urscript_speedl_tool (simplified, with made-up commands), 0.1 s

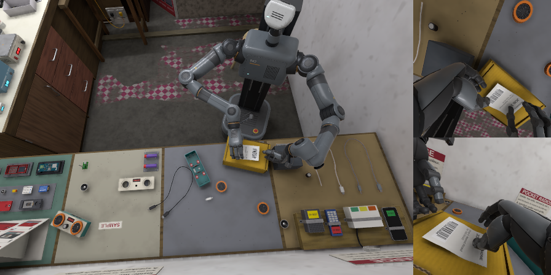R 150 990 300, 25 83 -50, -20 -46 -87, 40, tips 17 19 124, 26 75 124, 6 75 124, -15 75 121. L 277 967 285, -76 54 36, -49 -84 22, 22, tips 17 -27 123, 25 -67 124, 6 -66 124, -14 -66 121. Base. Camera 1097, -3 93 37, 100 3 0

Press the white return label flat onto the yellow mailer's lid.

right: speedl(in_tool([0.067, 0.031, -0.034, 0.00, 0.00, 0.00]), a=5)
right: rq_move(106)
right: set_thumb([0.000, 0.000, 0.000])
right: set_index([0.000, 0.000, 0.000])
right: set_middle([0.000, 0.000, 0.000])
right: set_ring([0.000, 0.000, 0.000])
left: speedl(in_tool([-0.033, -0.002, -0.087, 0.00, 0.20, -0.12]), a=5)
left: rq_move(132)
left: set_thumb([0.000, 0.059, 0.000])
left: set_index([0.005, -0.054, 0.000])
left: set_middle([0.000, -0.046, 0.000])
left: set_ring([0.000, -0.055, 0.000])
set_base([0.000, 0.000, 0.00])
